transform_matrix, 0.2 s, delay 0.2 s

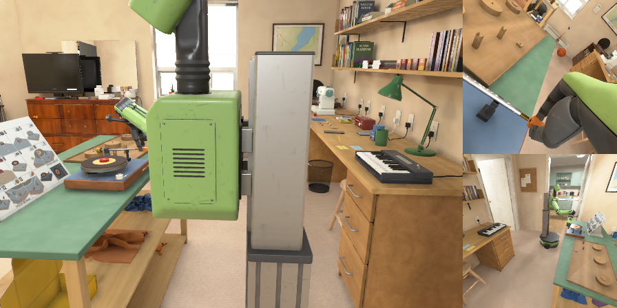R 425 -751 114, -12 -4 -99, -4 -100 4, 1, tips 17 35 124, 16 59 125, 7 45 62, -10 43 56. Base. Camera -61 614 475, 6 -96 -27, -100 -6 0
matrix: 0.992 -0.036 -0.124 0.425 -0.041 -0.999 -0.035 -0.751 -0.122 0.040 -0.992 0.114; gripper: 0.001; thumb: 0.017 0.035 0.124; index: 0.016 0.059 0.125; middle: 0.007 0.045 0.062; ring: -0.010 0.043 0.056
base: 0.000 0.000 0.000

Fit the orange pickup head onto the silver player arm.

matrix: 0.994 -0.026 -0.107 0.433 -0.030 -0.999 -0.041 -0.751 -0.106 0.044 -0.993 0.114; thumb: 0.019 0.052 0.118; index: 0.019 0.042 0.118
